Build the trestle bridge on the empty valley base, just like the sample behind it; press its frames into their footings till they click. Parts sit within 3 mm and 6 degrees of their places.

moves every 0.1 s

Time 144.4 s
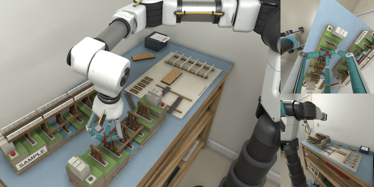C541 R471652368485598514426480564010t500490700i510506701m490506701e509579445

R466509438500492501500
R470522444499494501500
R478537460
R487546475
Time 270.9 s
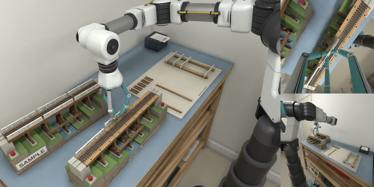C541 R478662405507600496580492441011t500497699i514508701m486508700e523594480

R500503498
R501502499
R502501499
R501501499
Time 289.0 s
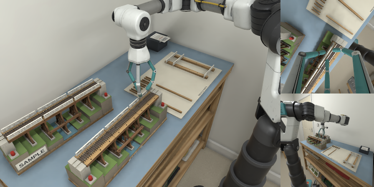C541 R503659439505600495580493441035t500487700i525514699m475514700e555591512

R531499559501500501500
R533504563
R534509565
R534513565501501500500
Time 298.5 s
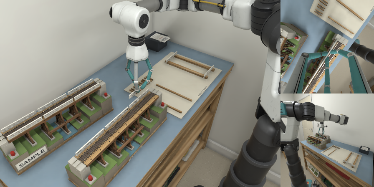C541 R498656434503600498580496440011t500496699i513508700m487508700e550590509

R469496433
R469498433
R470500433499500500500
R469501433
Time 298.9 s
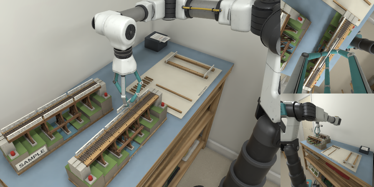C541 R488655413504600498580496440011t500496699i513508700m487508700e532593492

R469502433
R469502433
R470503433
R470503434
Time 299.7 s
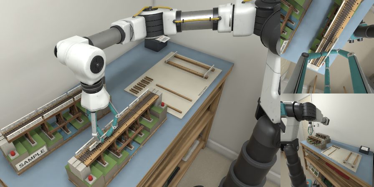C541 R469658375504600497580495440011t500496699i513508700m487508700e512595454

R489508474
R494510485
R498508494
hold
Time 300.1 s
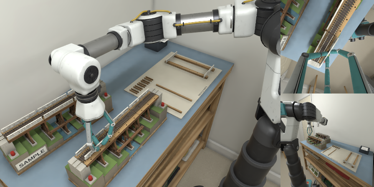C541 R466661370504600497580495440011t500496699i513508700m487508700e511595447

hold
R502500499
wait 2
R501499499
R501499499500500499500
R501501498500499497500
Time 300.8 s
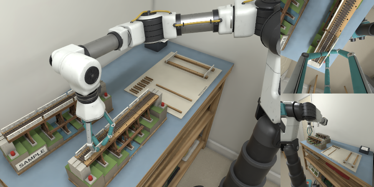C541 R466662370503600497580496440011t500496699i513508700m487508700e511596447

R501502497499499496500
R501503497499499496500
R501503498
R501502499
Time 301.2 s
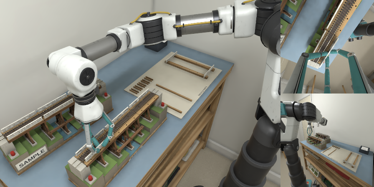C541 R466663370508600496580492441011t500496699i513508700m487508700e511596446

R501502499
hold
R501502499
R501503499
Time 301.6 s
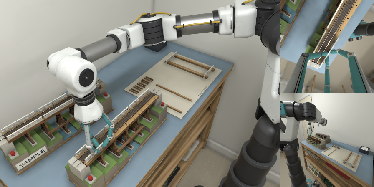C541 R466663369508600496580491441011t500496699i513508700m487508700e511597446

R501504499
R502504499
R502503499
hold
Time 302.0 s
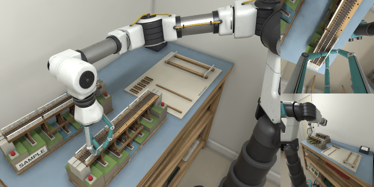C541 R466665369508600496580491441011t500496699i513508700m487508700e511598446

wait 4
R502499500
hold
hold
R502499500501500500500
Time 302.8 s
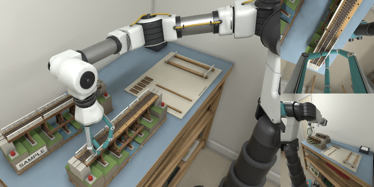C541 R466665370508600496580491441011t500496699i513508700m487507700e511598446

hold
hold
hold
Rt500496500i504502500m496502500
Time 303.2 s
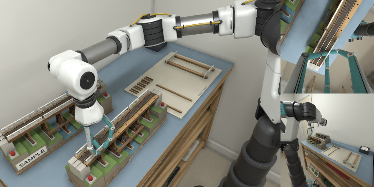C541 R466665370508600497580492441011t500496699i513508700m486507700e511598446

Rt500497499i503502499m497502499
Rt500497499m497502499
Rt500495500i504502500m496503500
Rt500493502i506503501m494503501
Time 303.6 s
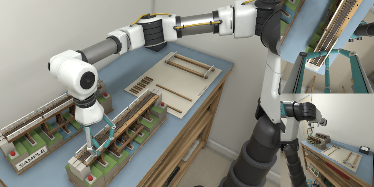C541 R467665370508600497580492441022t500490698i518510699m482510700e511598446

Rm495503500
Rt500498501i505503500m495503500
Rt500498501i504502500
Rt500497501
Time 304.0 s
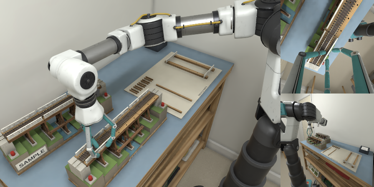C541 R467665370508600497580492441033t500488699i524514700m476514700e511598446

Rt500496501
hold
Rt500495502
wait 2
R501492501t500495501
R502485503
R507480514t500496500
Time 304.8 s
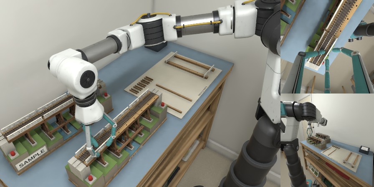C541 R467664370508600497580492441036t500483701i524514700m476514700e511597446

R513481526t500502499
R520486541t500504499
R524492553
R527496561500500500500t500502500i501501500m499501500
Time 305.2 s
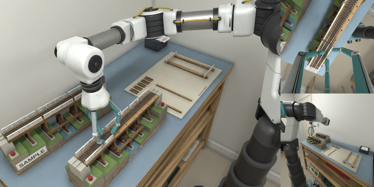C541 R471659381507600497580492441034t500486700i524514700m476514700e514596458

R530498566
R531498568
R531498568501500500500
R531498568
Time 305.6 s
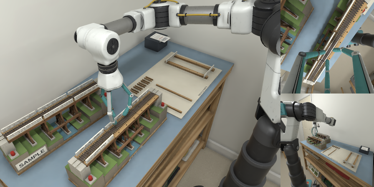C541 R480659402507600496580493441035t500486700i525515700m475515700e523596479

R531498568501500501500
R532499568
R532500569
R531501569501500500500
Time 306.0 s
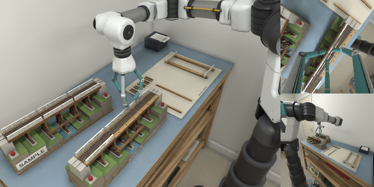C541 R490659424505600497580494441035t500486700i525515700m475515700e538595498

R531503569
R531507568501500500500
R531510567
R531513567501501501500
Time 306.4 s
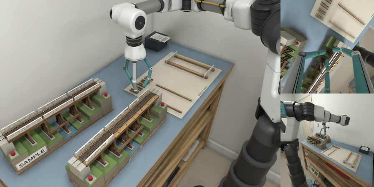C541 R499661447505600497580495440035t500486700i525515700m475515700e557591513

R530514567
R530514567
R530515567501500501500
R530515567
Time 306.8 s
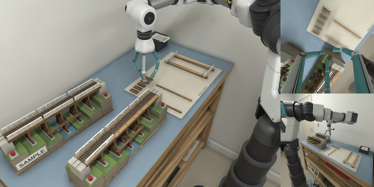C541 R509666468504600498580496440035t500486700i525515700m475515700e577585522

R531515567501500501500
R531514567
R531515568
R530515568501500501500e547477504
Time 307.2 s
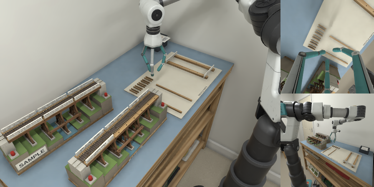C541 R518671490503600498580497440035t500486700i525515700m475515700e595576526

R530515568
R530514567501501502500
R531515567
R531515568
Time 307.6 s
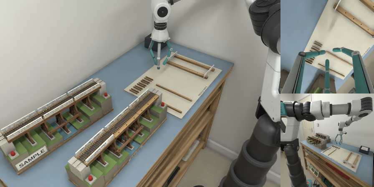C541 R527676511502600499580498439035t500486700i525515700m475515700e607570526

R530515568
R530514568501500501500
R530514567e516496498
R530514567501500502500e511500499
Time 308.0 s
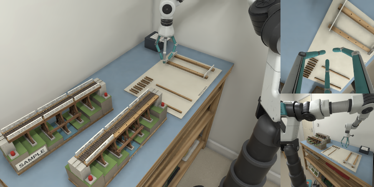C541 R537682533501600499580498439035t500486700i525515700m475515700e614566525

R530514566e507505500
R528514562
R526514557
R521513548
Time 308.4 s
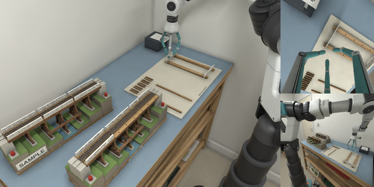C541 R545687554500600499579499439035t500486700i525515700m475515700e617566525

R518513539
R512513525
R507512514
R503509505
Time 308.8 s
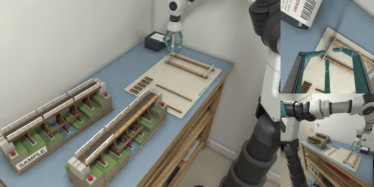C541 R550691564500600499579499439035t500486700i525515700m475515700e615568526

hold
hold
hold
hold
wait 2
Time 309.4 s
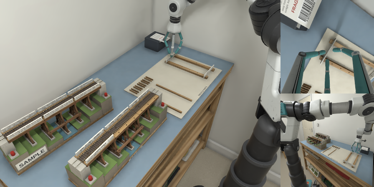C541 R550693565500600500579500439035t500486700i525515700m475515700e614569526

R500498498
R499498497
hold
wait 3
R501500498
